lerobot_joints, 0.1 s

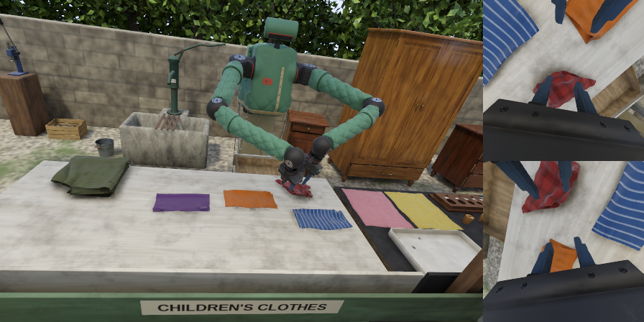R joints 74 18 -82 63 96 -95 -78, 893 -18 920, -37 16 -91, 80 56 -23, 41. L joints 83 32 -99 87 98 -70 -1, 832 67 921, -12 -22 -97, -80 -56 23, 43. Torso joints 763. Base. Camera 1838 -406 1565, -86 14 -48, 9 99 12
{"right_j1.pos": 73.6, "right_j2.pos": 17.9, "right_j3.pos": -81.6, "right_j4.pos": 62.7, "right_j5.pos": 96.2, "right_j6.pos": -94.6, "right_j7.pos": -78.4, "right_grip.pos": 37, "left_j1.pos": 83.3, "left_j2.pos": 31.7, "left_j3.pos": -99.5, "left_j4.pos": 87.3, "left_j5.pos": 97.7, "left_j6.pos": -70.1, "left_j7.pos": -1.5, "left_grip.pos": 39, "t1.pos": 763.0, "forward.pos": 0.0, "left.pos": 0.0, "turn_left.pos": 0.0}

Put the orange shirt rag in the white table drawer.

{"right_j1.pos": 73.8, "right_j2.pos": 20.2, "right_j3.pos": -81.5, "right_j4.pos": 65.0, "right_j5.pos": 94.6, "right_j6.pos": -93.0, "right_j7.pos": -86.0, "right_grip.pos": 41, "left_j1.pos": 84.8, "left_j2.pos": 29.8, "left_j3.pos": -101.3, "left_j4.pos": 89.6, "left_j5.pos": 92.3, "left_j6.pos": -67.7, "left_j7.pos": 10.4, "left_grip.pos": 39, "t1.pos": 763.6, "forward.pos": 0.0, "left.pos": 0.0, "turn_left.pos": 0.0}
